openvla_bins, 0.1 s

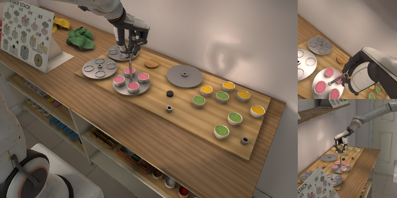R -79 -198 864, 0 71 70, 55 -59 59, 14, tips 22 48 176, 33 83 178, 8 83 178, -15 60 80, -31 60 72. Base. Camera 1514, 1 -71 -70

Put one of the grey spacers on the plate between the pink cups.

128 128 129 128 128 128 0 127 126 129 128 128 128 128 129 128 128 128 128 128 128 128 128 128 128
